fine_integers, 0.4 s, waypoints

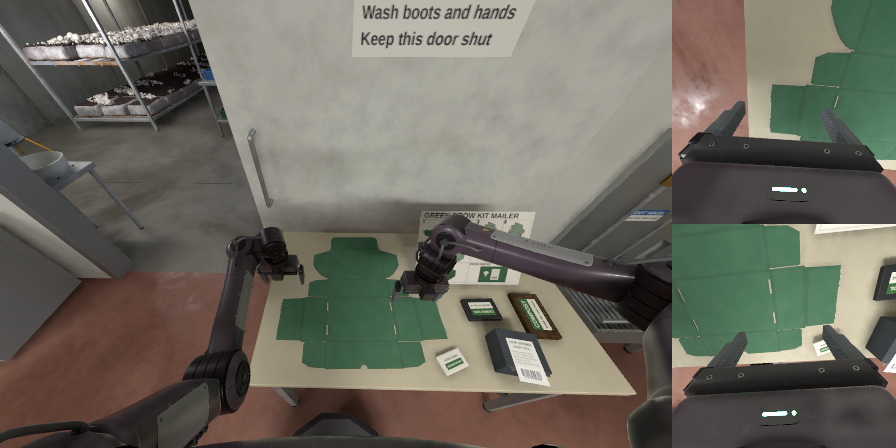R 459 -240 180, 3 0 -100, 0 -100 0, 110. L 541 173 146, 4 0 -100, 0 -100 0, 110. Base. Head 0 45. Camera 138 -2 819, 71 0 -71, 0 -100 0
45948,-24021,17995,-31389,15,-415,11000,54118,17314,14587,-31377,-33,-584,11000,0,0,0,-15,7814

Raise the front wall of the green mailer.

50334,-26631,12177,-31131,7,-3995,7000,55154,14272,8678,-30959,-125,-5264,6031,-38,3,5,-8,7824
